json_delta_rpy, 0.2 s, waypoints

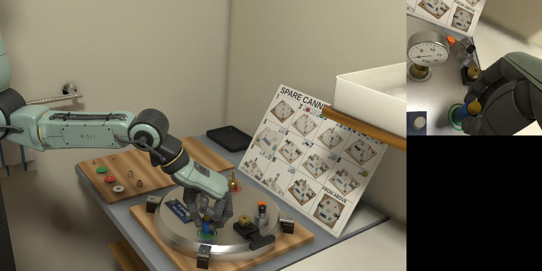R 94 -500 95, -1 -1 -100, 14 -99 0, 14, tips 19 39 148, 31 76 150, 8 69 149, -13 51 68. Base. Camera -764 -607 696, 90 13 -41, 15 -99 3

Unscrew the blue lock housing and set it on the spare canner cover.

{"arm": {"position": {"x": 3.0, "y": -2.8, "z": 0.0}, "rotation": {"roll": 0.4, "pitch": -0.4, "yaw": 41.6}, "grip": 0.00, "thumb": {"thumb_x": 2.5, "thumb_y": 22.8, "thumb_z": -8.0}, "index": {"index_x": -2.2, "index_y": -12.0, "index_z": -3.5}, "middle": {"middle_x": -0.3, "middle_y": -9.0, "middle_z": -4.3}, "ring": {"ring_x": 0.1, "ring_y": -0.8, "ring_z": 0.5}}, "base": {"forward": 0.1, "left": 0.0, "turn_left": 0.0}}
